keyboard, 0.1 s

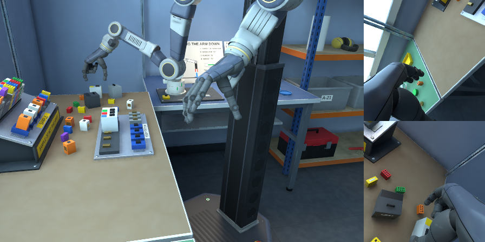R -387 334 1218, -1 100 0, -98 -1 -22, 44, tips 15 6 124, 15 87 125, 7 43 74, -10 41 66, -22 39 60. L 79 241 577, 7 92 -38, 98 0 19, 96, tips 15 12 123, 21 -106 124, 4 -106 125, -13 -107 122, -28 -104 102. Base. Camera 1244, 1 40 91, 100 -3 0

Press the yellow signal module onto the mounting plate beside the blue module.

R> a5 f6 w13
